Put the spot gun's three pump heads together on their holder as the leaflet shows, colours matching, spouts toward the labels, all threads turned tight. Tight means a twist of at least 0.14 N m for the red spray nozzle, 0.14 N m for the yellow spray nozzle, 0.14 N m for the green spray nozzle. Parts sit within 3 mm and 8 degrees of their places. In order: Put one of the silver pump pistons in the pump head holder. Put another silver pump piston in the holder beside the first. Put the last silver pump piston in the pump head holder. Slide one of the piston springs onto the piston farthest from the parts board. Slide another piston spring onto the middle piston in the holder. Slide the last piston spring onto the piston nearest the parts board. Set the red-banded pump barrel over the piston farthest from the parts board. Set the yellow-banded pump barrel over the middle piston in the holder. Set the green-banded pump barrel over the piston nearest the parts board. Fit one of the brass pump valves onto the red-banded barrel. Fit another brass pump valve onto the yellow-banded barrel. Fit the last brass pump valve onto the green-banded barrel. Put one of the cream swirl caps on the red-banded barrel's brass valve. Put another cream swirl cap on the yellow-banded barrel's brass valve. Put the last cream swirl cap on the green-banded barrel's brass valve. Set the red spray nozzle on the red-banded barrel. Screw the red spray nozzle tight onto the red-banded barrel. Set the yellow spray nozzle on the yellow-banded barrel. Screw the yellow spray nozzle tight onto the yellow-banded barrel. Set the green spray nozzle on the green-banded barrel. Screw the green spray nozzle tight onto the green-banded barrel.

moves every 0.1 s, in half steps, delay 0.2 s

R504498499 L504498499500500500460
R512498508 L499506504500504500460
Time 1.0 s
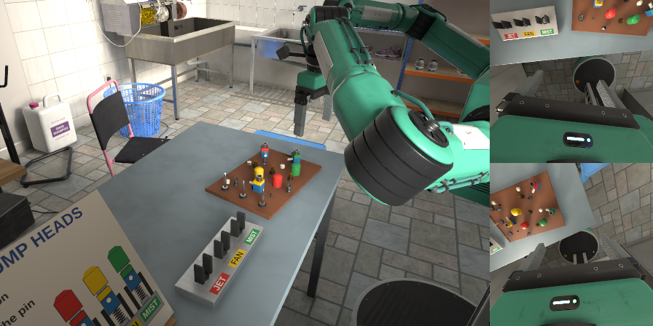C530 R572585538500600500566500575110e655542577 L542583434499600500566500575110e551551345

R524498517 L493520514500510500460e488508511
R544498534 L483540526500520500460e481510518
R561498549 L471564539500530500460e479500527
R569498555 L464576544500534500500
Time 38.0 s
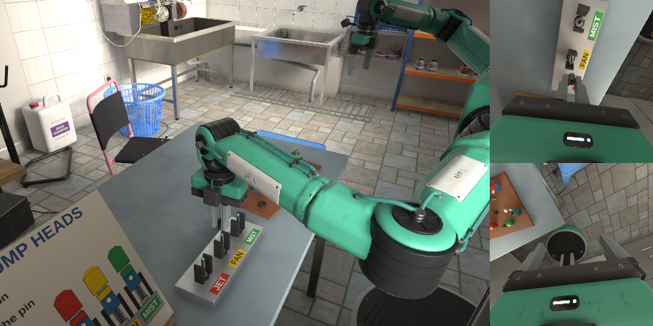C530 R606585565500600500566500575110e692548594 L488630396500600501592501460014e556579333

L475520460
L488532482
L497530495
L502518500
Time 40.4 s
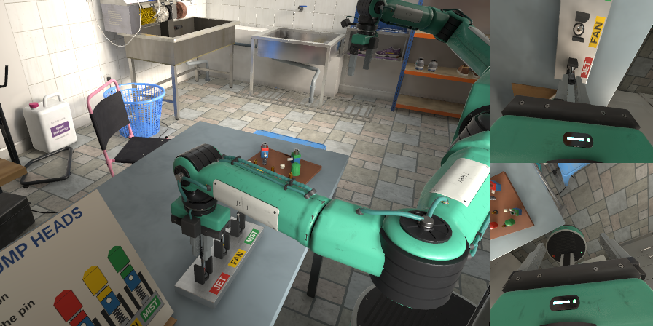C530 R606585565500600500566500575110e692548594 L482638385499600500590501457014e558580332

L502526502
L502528502
L502530500
L502530500
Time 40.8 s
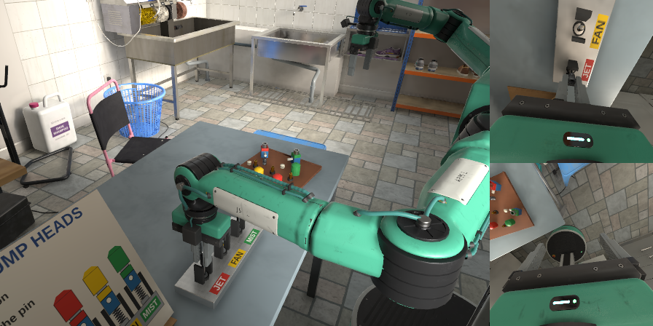C530 R606585565500600500566500575110e692548594 L483644385499600500590501457014e558580332

L502522500
L502514500
L502506500
hold
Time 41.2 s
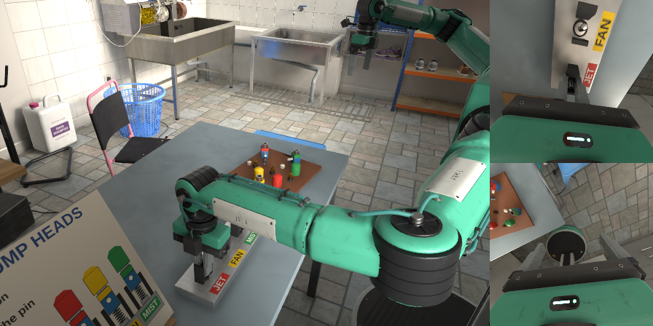C530 R606585565500600500566500575110e692548594 L483650385499600500590501457014e558580332

L502502498500498500500
hold
hold
L502498500500500500500
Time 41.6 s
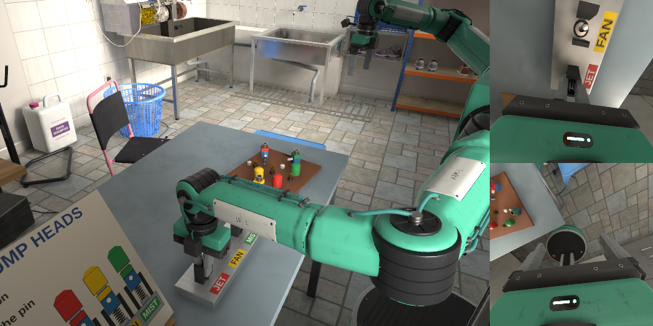C530 R606585565500600500566500575110e692547594 L483651386498600500590501457014e557580333

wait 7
L502498500500500500511
hold
hold
L502496502
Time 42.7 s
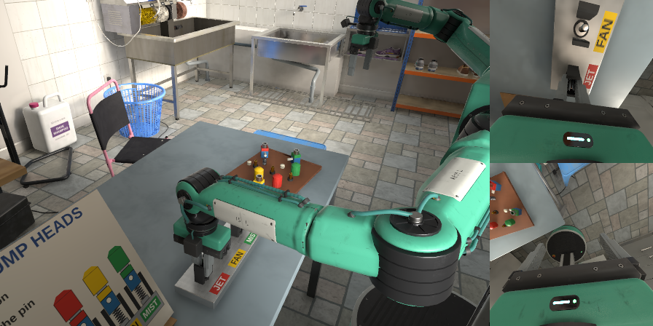C530 R606585565500600500566500575110e692548594 L483651385498600500590501457024e557580332

hold
hold
hold
L502480500
L502462500
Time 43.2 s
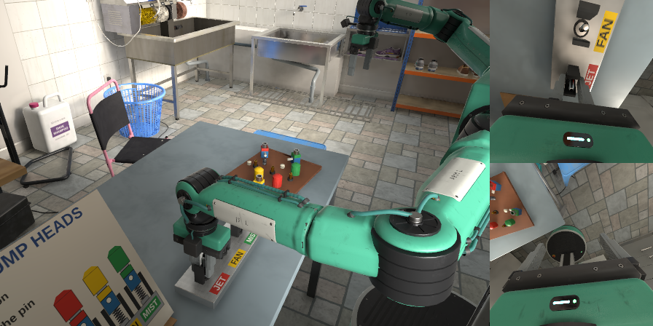C530 R606585565500600500566500575110e692548594 L482651386498600500590501457025e557580333

L502444502
L505434505
L509442533500492500500
L512458567500484500500
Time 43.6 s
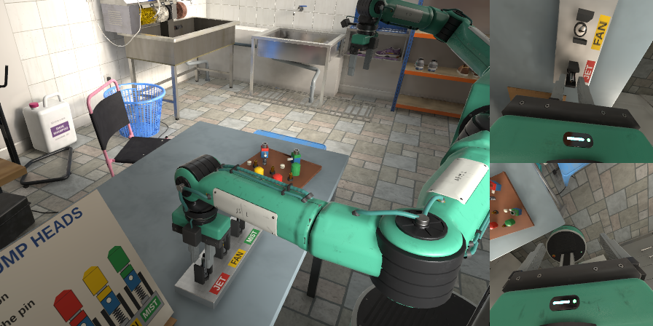C530 R606585565500600500566500575110e692548594 L482642386498600500590502457025e558580332

L515478591500478500500
L519496600500474498503
L519504602500474498500
L519504602500474500500
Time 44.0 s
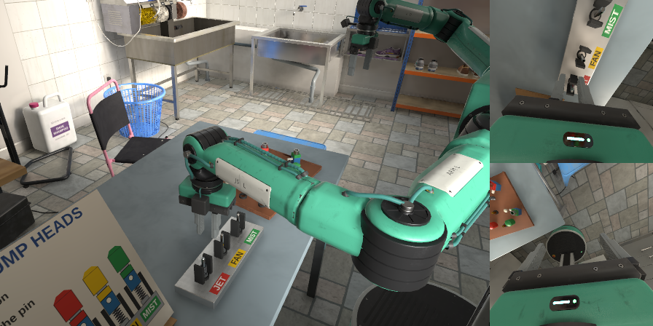C530 R606585565500600500566500575110e692548594 L485635401498600500595502470025e554578336

L519502602500474500500e454482563
L519504602502476500500e455478567
L518504605502476500500
L517504603500474500500
